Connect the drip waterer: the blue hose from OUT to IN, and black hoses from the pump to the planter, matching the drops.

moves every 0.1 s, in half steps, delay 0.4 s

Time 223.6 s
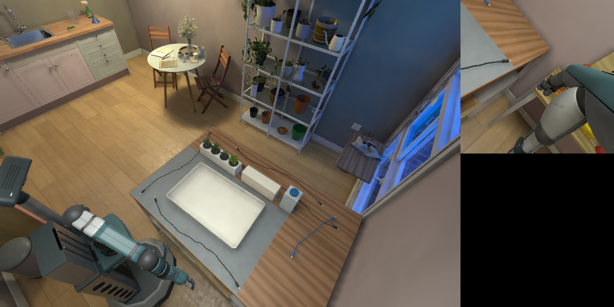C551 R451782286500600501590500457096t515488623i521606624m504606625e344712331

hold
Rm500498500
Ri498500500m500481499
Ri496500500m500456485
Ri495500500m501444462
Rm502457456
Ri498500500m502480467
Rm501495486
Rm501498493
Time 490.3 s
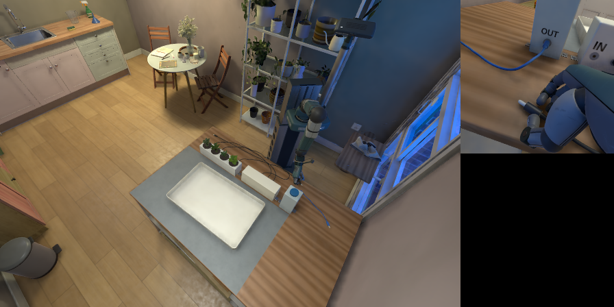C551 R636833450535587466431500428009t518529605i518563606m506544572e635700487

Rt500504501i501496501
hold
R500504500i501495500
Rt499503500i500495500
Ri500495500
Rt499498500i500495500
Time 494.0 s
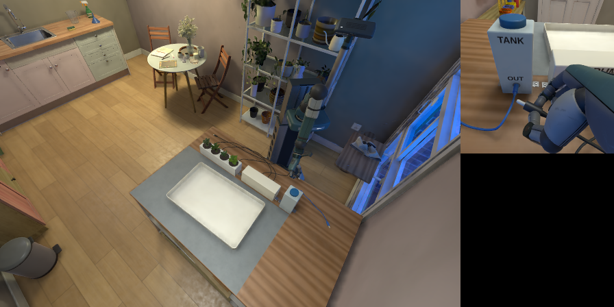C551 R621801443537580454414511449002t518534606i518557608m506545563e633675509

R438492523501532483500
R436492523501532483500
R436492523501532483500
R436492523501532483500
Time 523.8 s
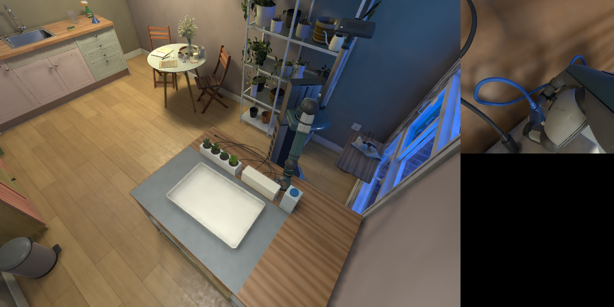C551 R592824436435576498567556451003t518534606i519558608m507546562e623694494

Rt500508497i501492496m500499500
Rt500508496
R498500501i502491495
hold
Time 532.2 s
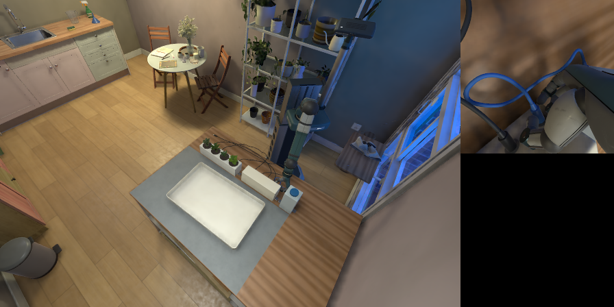C551 R590824434433574493565555448012t517527606i517567608m506543574e623694494

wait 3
Rt500505500i501495500
hold
Ri501495500
Ri500495500
Rt500501500i500495500
Rt500498500i500495500
Ri500499500
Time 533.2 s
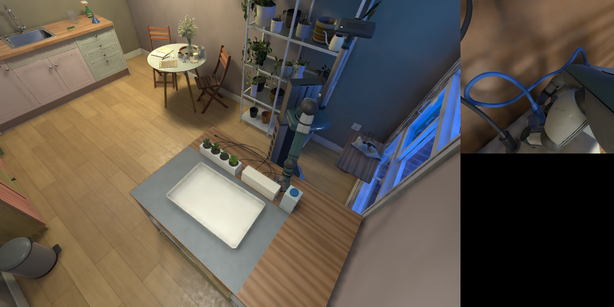C551 R590825434433574493565555448008t518530607i518563608m506543574e623694494

Rt500506497i501493496m500500499
Rt501513494i502488493m500500497
Rt502517492i503484490
Rt502516492m500500497
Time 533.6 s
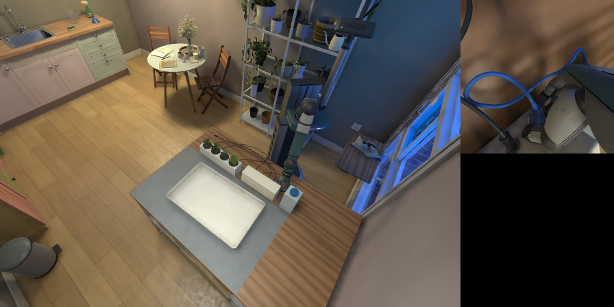C551 R590825434433574493565555448004t518532607i518559608m506543574e623694494

Ri503484490m500500497
R501500502t502516491m500500497
Ri503483489m500500497
Rt502516491i502483489m500500497
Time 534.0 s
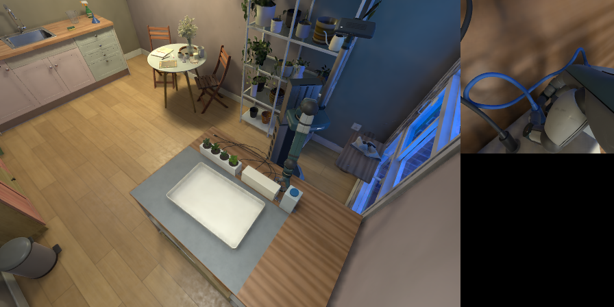C551 R590825434433574493565555448001t517534606i518557608m506543572e623694494

hold
Rm500500497
hold
R500498500
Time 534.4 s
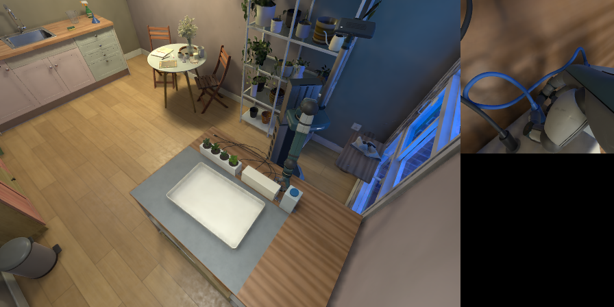C551 R590825434433574493565555448001t518535606i519557608m506543568e622694494

Rm500501498
R499498498
R497496497
R496498495500500500500
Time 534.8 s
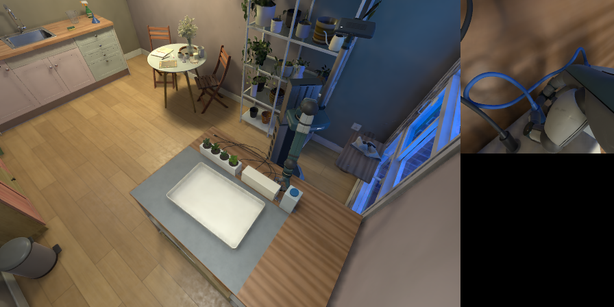C551 R590825434433574493565555448001t518535606i519557608m506543565e622694494

R496500493
R493500492
R493496492
R493496492
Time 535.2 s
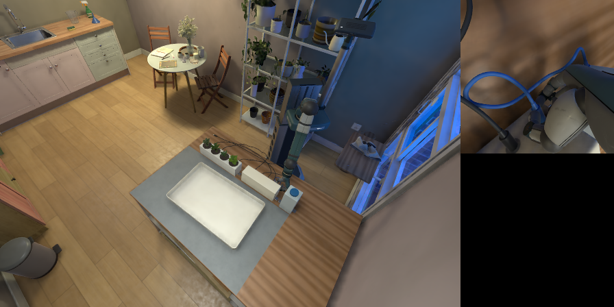C551 R590824434433574493565555448001t518535606i519557608m506544563e622694494

R493498490
hold
hold
R491498490
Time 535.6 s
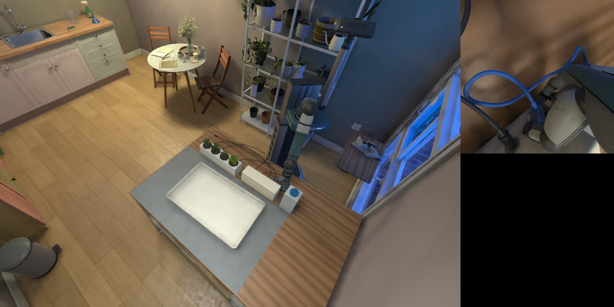C551 R590825434433574494565555448001t519535606i519557608m506544563e622695494

R491496492
R494496495
R498498499
R502498501
R504498505
R504498505
hold
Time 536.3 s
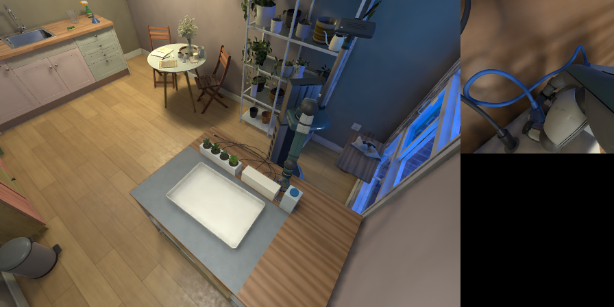C551 R589825434433574494565555448001t519535605i519557608m506544563e622695494

hold
R500500500t501514492i502484490m500501500
R499500498t501506498i501494495m500500505
R499498498t499495500i499506498m500498508
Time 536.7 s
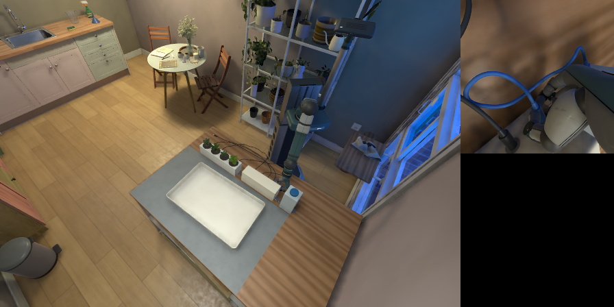C551 R590824434433574493565555448001t518535606i519557609m506544563e622694494

Rt499492501i498510499m500498508
Rt499492501i498511500m500500507
Rt499494501i498507501
Ri499502500
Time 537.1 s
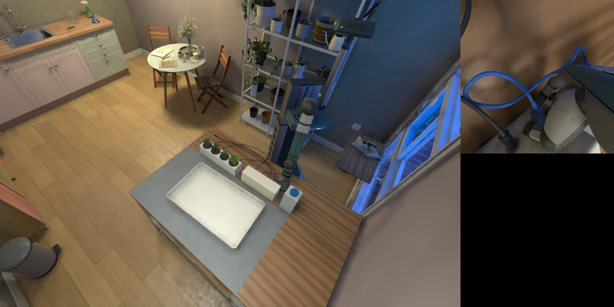C551 R590824434433574493565555448001t518535606i520557609m506545564e622695494

Rt500499500
Ri500499500
hold
Rt500498500i500501500
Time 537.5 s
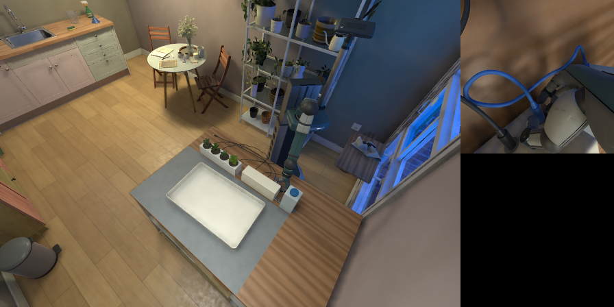C551 R590824434433574493565555448014t517527607i517568608m506543573e622695494

R502494501
R507484502500498500500
R512472505
R513462509500498500500
R508458520500502500500
R498456534498506499500
R476466551496514499500
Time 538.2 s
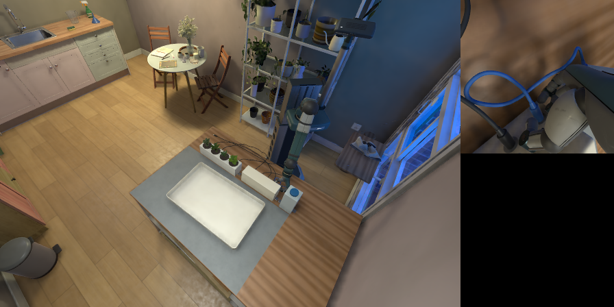C551 R590823434433574493565555448017t517524607i517569608m506544574e623693495

R453480564496522499500
R436492573493530498500
R429498578491534498500
R428502580491534498500
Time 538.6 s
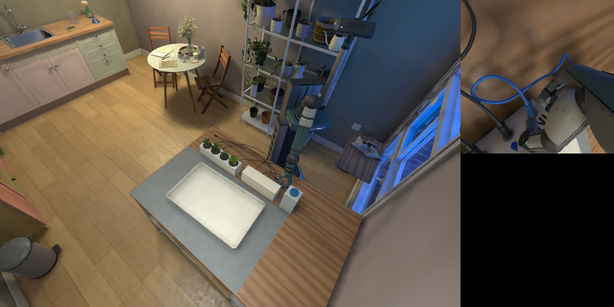C551 R592814438433574493565554447017t517524607i517569608m506544574e625686500

R426500581492534500500
R425500583492536500500
R425500583492536500500
R424500581490536501500
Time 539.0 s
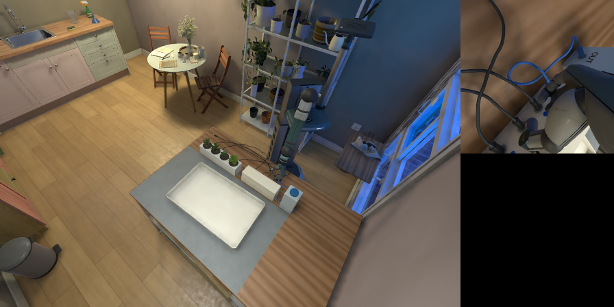C551 R580812453433574503553550432017t517524607i517569608m506544574e619680508

R424500581490536501500
R425500583492536500500
R425500583492536500500
R425500583490536503500
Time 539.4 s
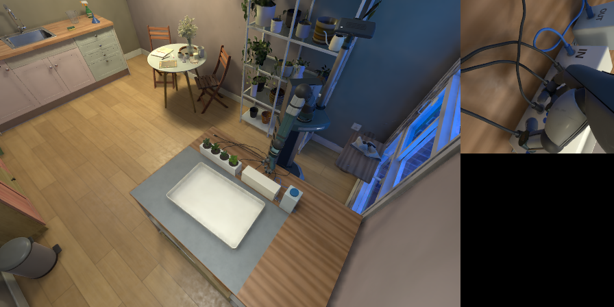C551 R565812470436575515534545417017t517524607i517569608m506544574e612679515

R425500583490536503500
R425500583490536503500
R425500583490534503500
R425500585491534505500
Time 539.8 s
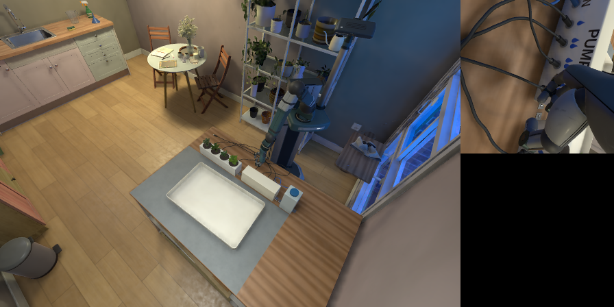C551 R550812488441577526510539408017t517524607i517569608m506544574e603679523

R425498585491534505500
R425498585491534505500
R427498585491532505500
R427500585491532505500
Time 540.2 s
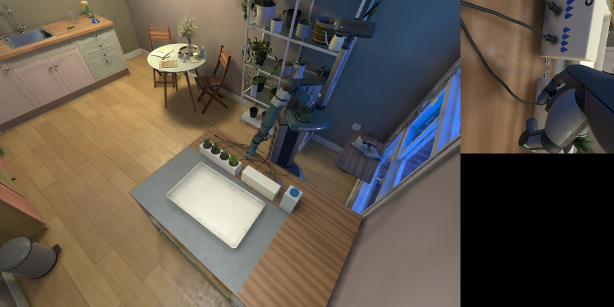C551 R535812505448578535485532406017t517524607i517569608m506544574e596680532

R427500585492530507500
R427506585492530507500
R429510584492528507500
R429514584492528507500
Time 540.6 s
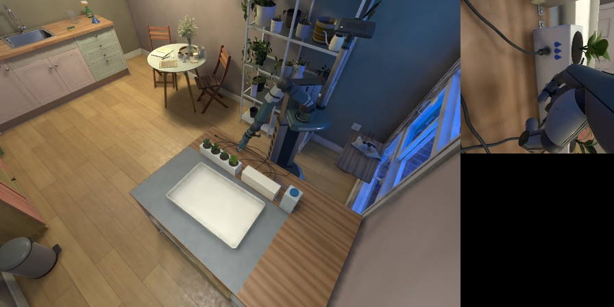C551 R519812522456580541461524411017t517524607i517569608m506544574e589683540

R431518581492526507500
R431520581492526507500
R431522581490526509500
R432520579492524509500
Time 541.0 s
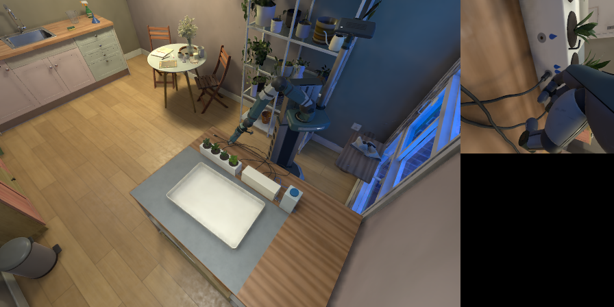C551 R504813540462581545441517421017t517524607i517569608m506544574e582688549

R437520575492520509500
R449516561493516506500
R463512544495512506500
R482506522
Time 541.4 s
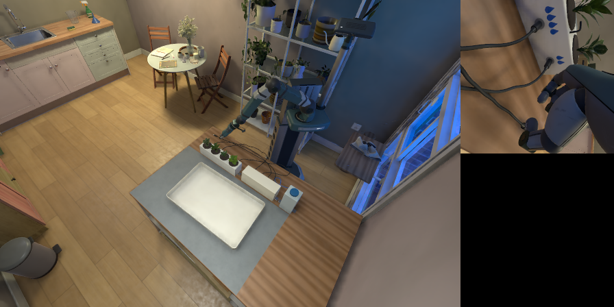C551 R489818557467583546426508433017t517524607i517569608m506544574e575697557

R494500508
R500500500500500500500
hold
R499502498t500501500i500499500
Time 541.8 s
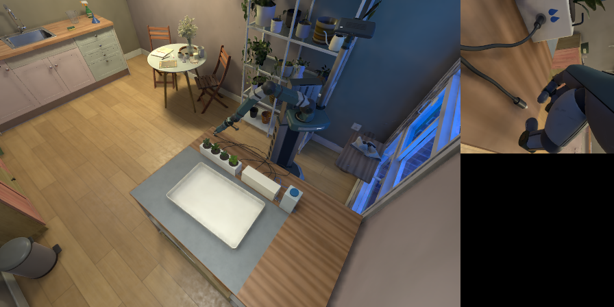C551 R478821570470583546418502443017t517524607i517569608m506544574e571706564

R492512494
R483524491498500501500
R478534490
R480540489498500501500
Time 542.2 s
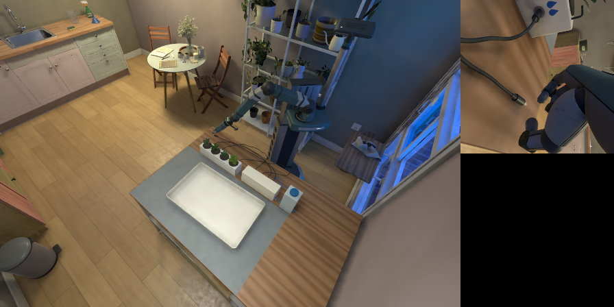C551 R477821571470583546417501444017t517524607i517569608m506544574e571707564

R487536491
R494528495
R499520498
R500514500
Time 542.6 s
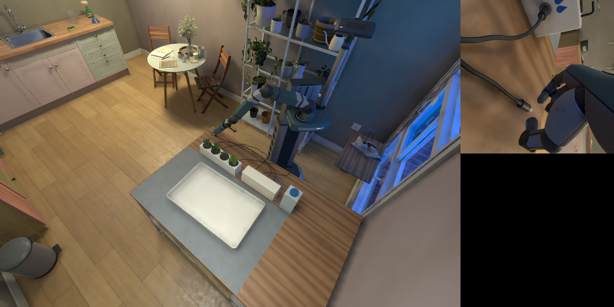C551 R474827570470584545418501443016t517525607i517568608m506544574e568712563

hold
hold
Rt501504500i501495501
hold
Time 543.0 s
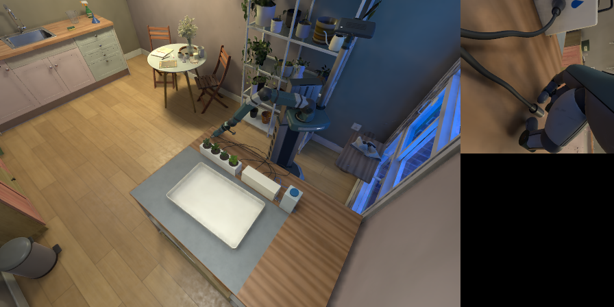C551 R472833569469584545418500443016t517525607i517568607m506544574e566718563

Rt501504500
Rt500503500i500495500
Ri500495500
Rt500502500i500495500
Rt500503500i501495500
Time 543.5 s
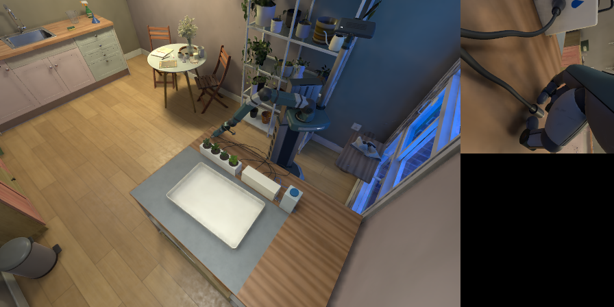C551 R472833569469584545418500443012t517527607i518566608m506544574e566719563

Rt500503500i500495500
Rt500499500i500499500
Rt500501499i500498499m500500499
Rm500500497
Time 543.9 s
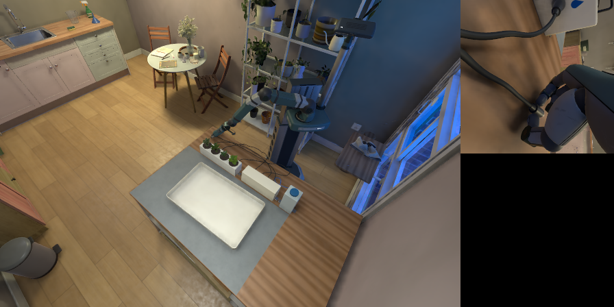C551 R472833569469584545418500443007t517530607i518562608m506544574e566719563

Rt501502499i501497499
Rt501502499m500500497
Rm500500497
Ri500497499m500500497
